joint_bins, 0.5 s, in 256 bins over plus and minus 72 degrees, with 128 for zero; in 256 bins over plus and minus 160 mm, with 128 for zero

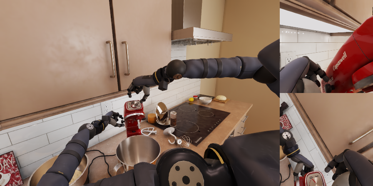R joints 125 -14 -89 76 82 -37 31, 412 350 464, 36 34 -87, 17 89 42, 26, tips 15 18 124, 15 75 125, 6 43 74, -10 40 66, -22 39 60. L joints 140 110 -135 104 130 -28 -14, 509 452 294, 52 -63 -58, -84 -22 -50, 18, tips 15 -23 125, 15 -69 125, 6 -44 74, -10 -40 66, -22 -39 60. Torso joints 813. Camera -154 283 650, 96 8 -28, 7 -100 -5

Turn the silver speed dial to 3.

128 126 122 130 118 133 139 69 128 128 128 128 128 128 128 128 128 128 128 128 128 128 128 128 128 128 128 128 128 128 12 128 122 128 128 134 128 128 128 128 128 128 128 128 128 128 127
